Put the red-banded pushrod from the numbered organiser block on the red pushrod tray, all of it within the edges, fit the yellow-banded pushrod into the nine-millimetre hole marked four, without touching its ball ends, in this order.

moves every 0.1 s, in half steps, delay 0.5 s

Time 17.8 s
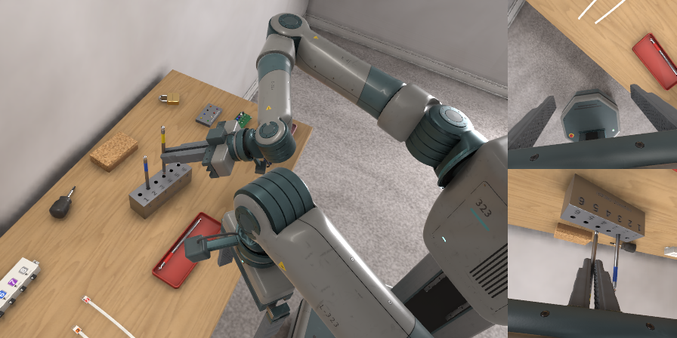C550 R477679401415551517479499402007e544639473 L521660313500600500456500590128e582607255

R499510497
R501514498
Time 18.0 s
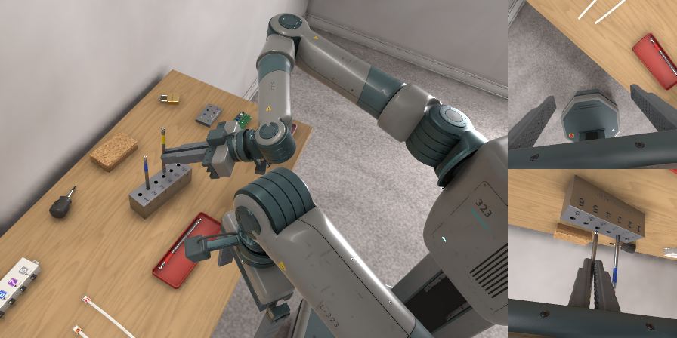C550 R477680401415550517480500402007e544639473 L521660313500600500456500590128e582607255

R501514498
R503514499
R503514499
R503516499
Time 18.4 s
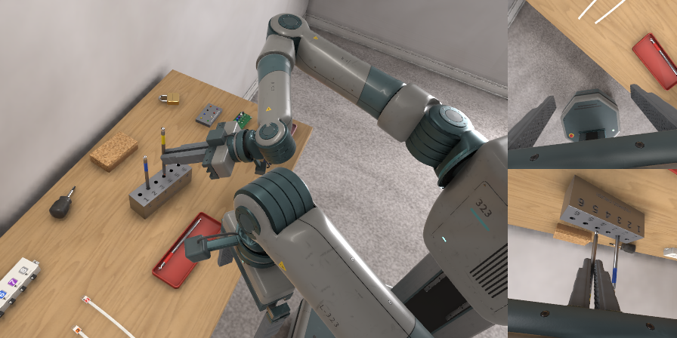C550 R477680401415550517480500402007e544639473 L521660313500600500456501590128e582607255

R503516499
R503516499
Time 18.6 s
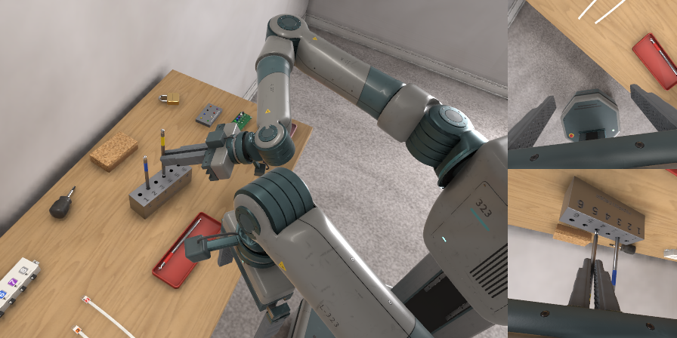C550 R477681400415550518480500402007e544639472 L521660313500600500456501590128e582607255

R503514499
R503514499
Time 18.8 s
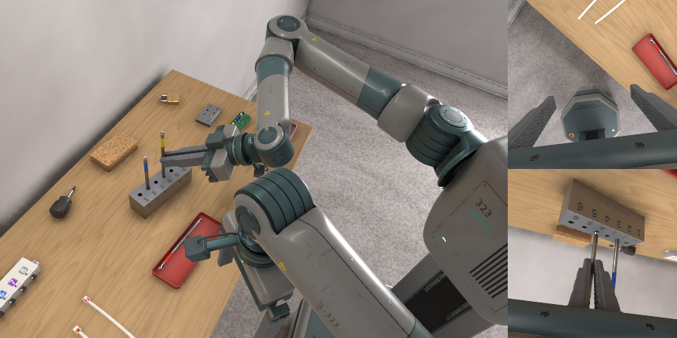C550 R477682400415550518480500402007e544640472 L521660313500600500456501590128e582607255

R503514499
R503514499
